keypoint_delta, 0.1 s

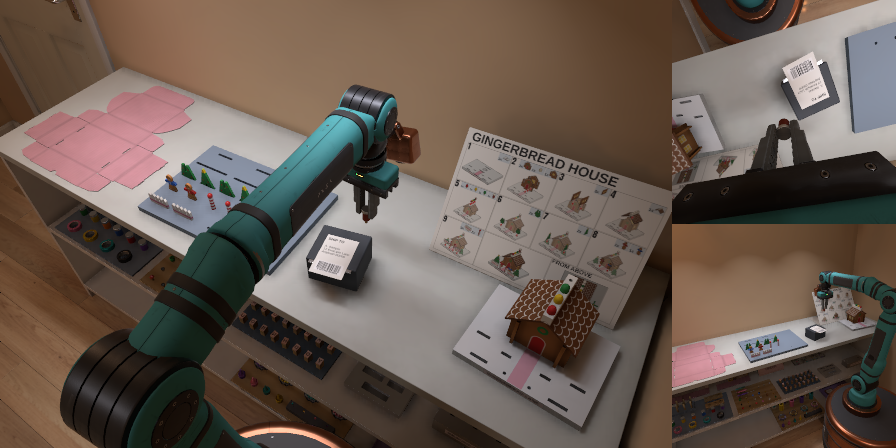R 27 728 741, -1 100 1, -82 -1 58, 18. Camera 959, -3 72 69, 100 5 0

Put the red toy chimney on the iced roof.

R582501472488500509517500489
